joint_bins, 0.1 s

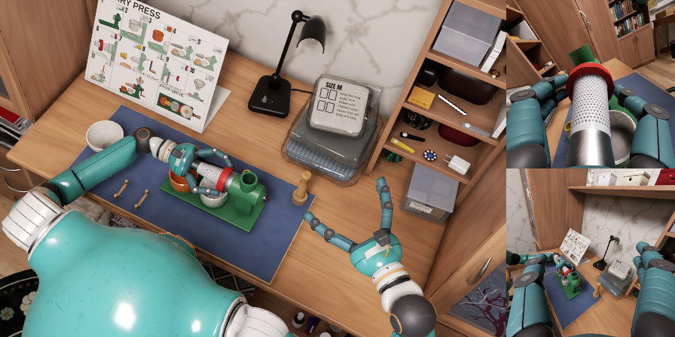R joints 12 65 72 136 122 -65 80, 311 -285 515, 66 75 -7, 74 -64 20, 126, tips 0 -75 146, 12 74 147, -12 74 147. L joints 37 34 -19 91 123 -64 -20, 459 40 135, -1 -100 -1, -88 1 -47, 64, tips 0 41 145, 12 -40 146, -12 -41 146. Torso joints 437. Base. Camera -273 -296 1442, 51 18 -84, 44 -89 8

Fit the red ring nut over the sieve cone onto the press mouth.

128 128 128 128 128 128 128 255 128 128 128 128 128 128 128 128 128 127 124 132 128 123 125 85 99 128 128 128 128 128 128 128 128 128 128 128 128 128
